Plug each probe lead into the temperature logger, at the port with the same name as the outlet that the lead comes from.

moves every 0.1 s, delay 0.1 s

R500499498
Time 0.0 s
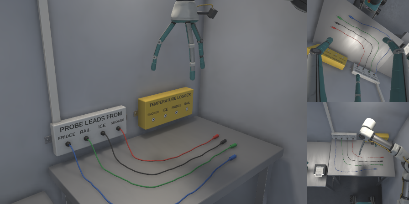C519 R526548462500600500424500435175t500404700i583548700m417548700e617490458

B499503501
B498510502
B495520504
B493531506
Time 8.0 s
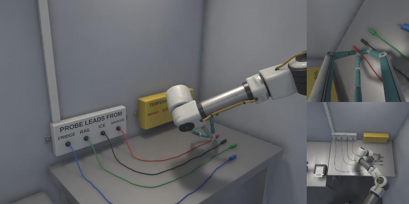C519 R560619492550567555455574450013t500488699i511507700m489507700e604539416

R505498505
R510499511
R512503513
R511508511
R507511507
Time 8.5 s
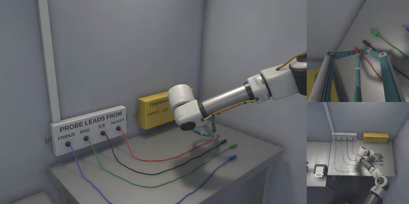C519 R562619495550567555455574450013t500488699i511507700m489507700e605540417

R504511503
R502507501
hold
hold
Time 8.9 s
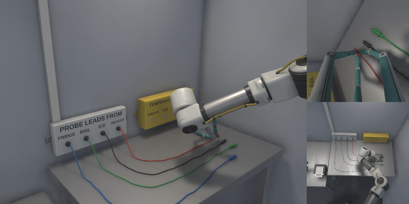C519 R564623497550567555455574450012t500488699i511506699m489506699e605542417

hold
Ri496499501m504499501
Ri496500501
Ri495501501m504500501
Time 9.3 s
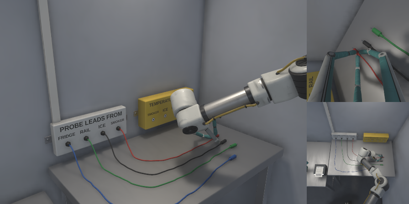C519 R564623497550567555455574450009t500488699i509504700m491504700e605542417

Ri494501500m506501500
Ri493501499m507501499
Ri491501498m509501498
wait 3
R500494499
R500488498500499500500
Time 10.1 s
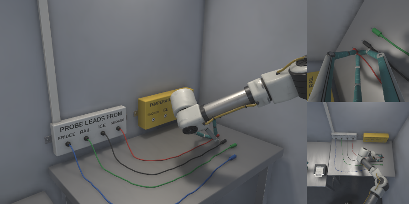C519 R564623497550567555455574450007t500488699i508504701m492504701e605542417

R499479497500493500500
R497473495500487500500
R493469492500481500500
R488468490500477500500
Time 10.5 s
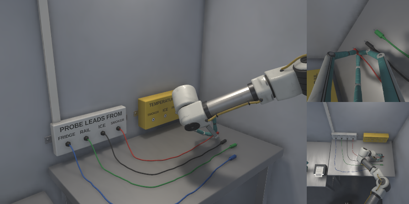C519 R563619497546567558458574448008t500488699i508506701m492506701e609539417

R484468489500475500500e535494499
R482469488500475500500e536498497
R480471488500475500500e531497497
R478473488501475500500
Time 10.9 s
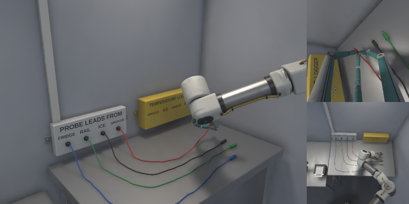C519 R558609495530567568473574438008t500488699i508506701m492506701e620536416

R474476488501474500500
R472481487501474500500
R471485488500474500500
R470488488500474500500
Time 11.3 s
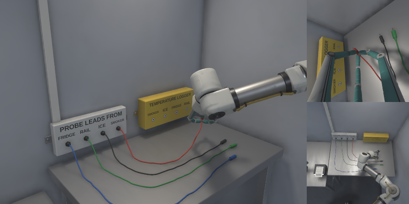C519 R549602492510567574491574434008t500488699i508506701m492506701e629535415

R469491489500474500500
R468494489500474500500
R468496490500474500500
R467498491500474500500
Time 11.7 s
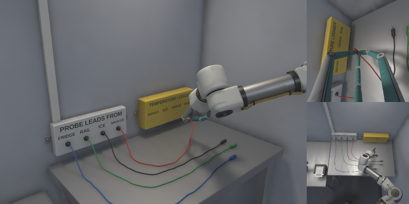C519 R538599489489567573511574434008t500488699i508506701m492506701e633535414

R468500492500474500500
R468503495500474501500
R470508499500474501500e503501500
R472513504500475501500
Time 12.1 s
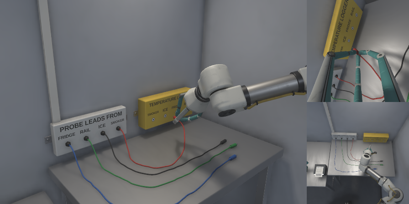C519 R524600486466567566531574440008t500488699i508506701m492506701e636536414

R476515510501480501500
R480515514501486501500
R483511516
R486506515
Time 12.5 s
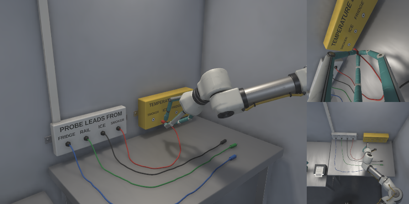C519 R516605489453567558542574448008t500488699i508506701m492506701e633537415

R490501510500499500500
hold
hold
hold
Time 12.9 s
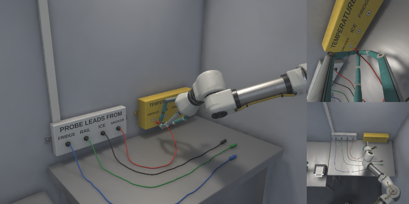C519 R513606493452567557543574449008t500488699i508506701m492506701e630537415

hold
R499497500
R497496501
R496496502
R495497503
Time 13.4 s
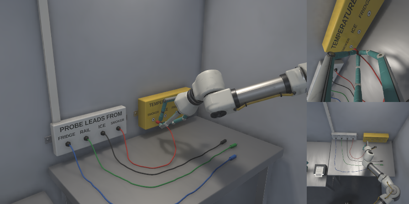C519 R512606493452567557543574449008t500488699i508506701m492506701e629536415

R496497504
R496497505
R494496505
R493495506
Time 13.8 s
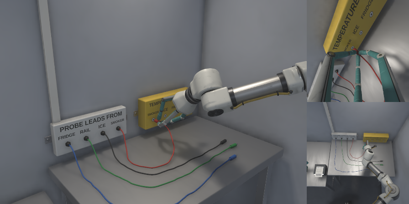C519 R511606495452567557543574449008t500488699i508506701m492506701e627536416

R492495507
R492495508
R492495509i492495497m508495497
R492495509
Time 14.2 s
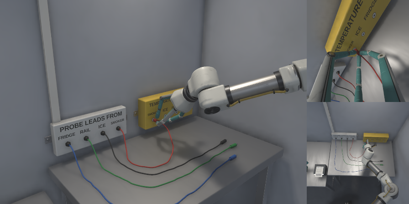C519 R509605497452567557543574449013t500488699i508511701m492511701e624535416

R490494509i492492497m508491497
R489495509i492490497m507489497
R491495509i495495499m505494499
hold
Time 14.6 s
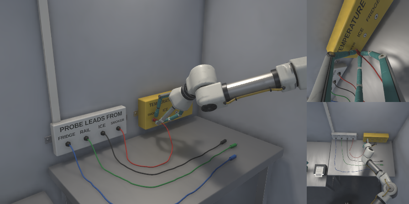C519 R508604498453568556544573448017t500488699i508513701m492514701e621535416

hold
hold
hold
R498501501i497495499m503494499
R501503497
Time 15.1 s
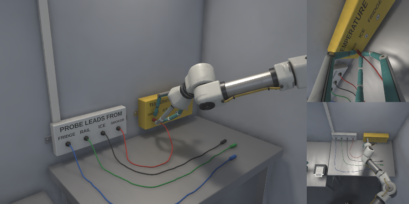C519 R507603499453568556544573448021t500488699i508517702m492517702e621535416

R504504494
R506504491
R506503492
Ri496500499m503500499
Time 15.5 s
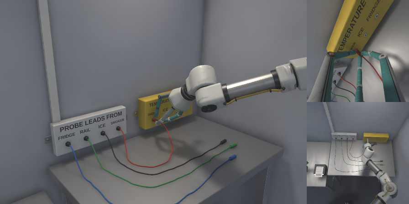C519 R508605498452567557543574449014t500488699i509511701m492511701e624536416

Ri497501500
R501498497i497499499m504500499
Rm503499499
Ri497498499m503498499
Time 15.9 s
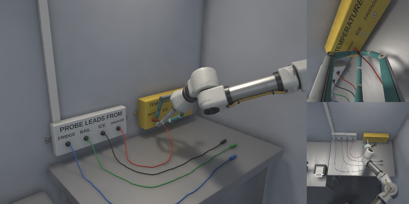C519 R509605497452567557543574449013t500488699i508511701m492511701e625536416

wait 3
R501497498
hold
hold
R505492493i504495498m497495498
R510486487500501500500i505494497m496494497
R514482480500507500500
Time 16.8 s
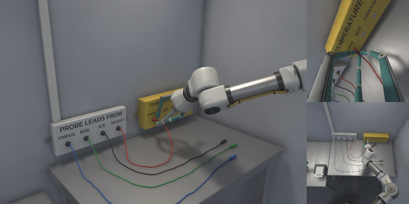C519 R510603496452567557543574449012t500488699i511506699m490506699e627536416

R516482476500514500500i501500500m499500500e511493497
R519485477500519500500e507494499
R523488479500523500500
R527493482500524499500i499501500
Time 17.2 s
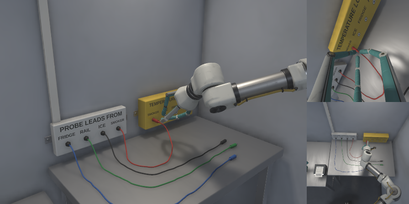C519 R516599490461567563535574443013t500488699i512506699m488506699e630534415

R529496484500525499500
R530499486500525500500
R531500487501525500500
R531501489501525500500
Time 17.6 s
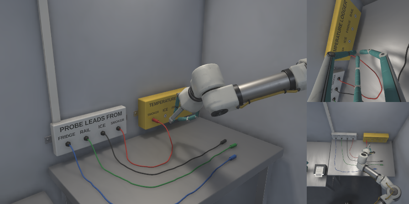C519 R528599486482567572516574435013t500488699i511507699m489506699e630534415

R531502489500525499500
R531502490500525499500
R531503491500525499500
R531504492500525500500e489499502
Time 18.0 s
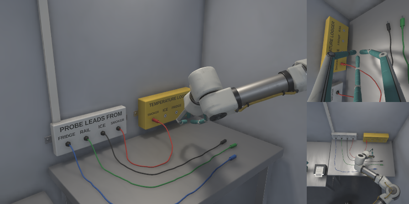C519 R539600483502567574499574433013t500488699i511507699m489506699e627534415

R531505492500525500500
R531506493500525500500
R531507493500525499500
R530509494500525499500
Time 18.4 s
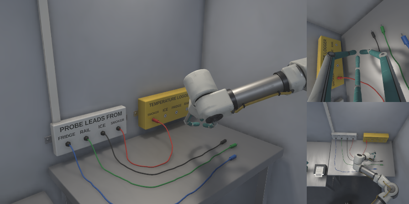C519 R549602482519567572482574435013t500488699i511507699m489506699e624534416

R529511495500525499500
R527515497500525500500
R524519499500525500500
R518524501500522500500e478509502
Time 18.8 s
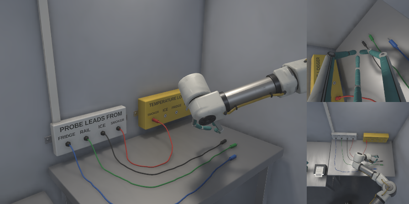C519 R561607480540567562464574443013t500488699i511507699m489506699e619536417

R512527503500518500500
R507527504500512500500
R506523504
R504516502
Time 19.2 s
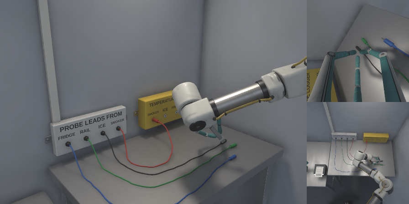C519 R564616481550567555455574450013t500488699i511507699m489506699e613539417

hold
hold
hold
hold
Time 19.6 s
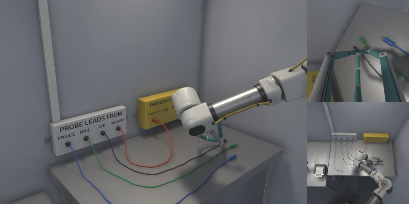C519 R565618482550567554455574450013t500488699i511507699m489506699e612540417

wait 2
R505499504501500500500
R510501509
R512505512
R510509510
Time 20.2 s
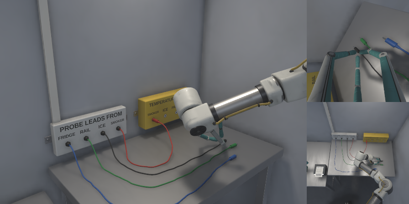C519 R567619484550567555455574451013t500488699i511507699m489506699e614541417

R506511506
R503511503
R502508500
R501504499
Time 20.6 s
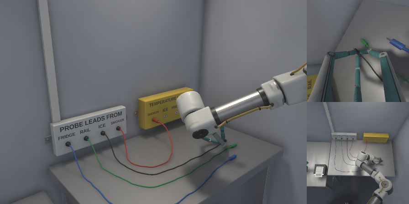C519 R569623486550567555455574451013t500488699i511506699m489506699e614543417

hold
Rm500501500
hold
Ri501502501m500502501
Ri496499501m504500501
Ri496500501m505501501
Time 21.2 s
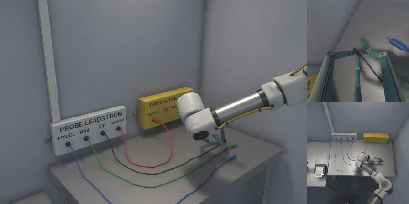C519 R569623486550567555455574451012t500488699i511505699m489505699e614543417

Ri495501501m505502501
Ri495501501m506503501
Ri494502500m507503500
Ri492501499m509502499
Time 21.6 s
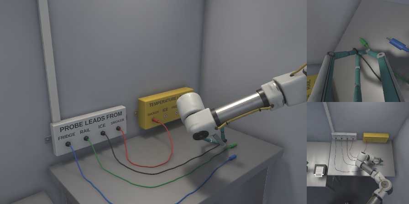C519 R569623486550567555455574451008t500488699i508504701m492504701e614543417

Ri490501497m509501498
hold
Rm507501498
hold
Ri493501498
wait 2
R501494499
R501488499500498500500
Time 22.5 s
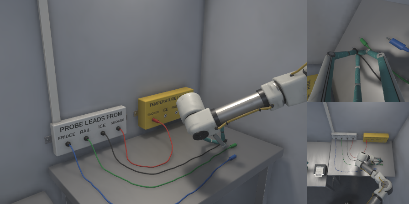C519 R569623486550567555455574451007t500488699i508504701m492504701e614543417

R500480499500492500500
R498473498501486500500e524487498
R495470497501480500500
R491468498500477500500
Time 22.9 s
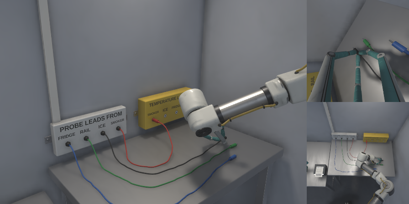C519 R568618487545567559460575447008t500488699i508505701m492505701e621539417

R488469498500476500500
R487470500500475500500
R485471500500475500500
R483473501500475500500
